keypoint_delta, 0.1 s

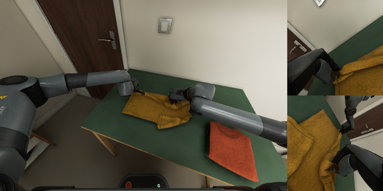R 199 466 398, 22 92 32, -83 1 55, 0, tips 18 42 122, 24 57 123, 6 52 125, -13 51 121. L -55 481 531, 4 94 33, -12 33 -93, 0, tips 16 -32 123, 24 -48 124, 6 -48 125, -13 -47 121. Base. Head 0 46. Camera 524, 0 72 70, 100 0 0

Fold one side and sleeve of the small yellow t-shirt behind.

R496512492502498504502498504t503524488i499490496m500491495r500500500 L499504497t504471488i499516492m500509495r500500500 E499500
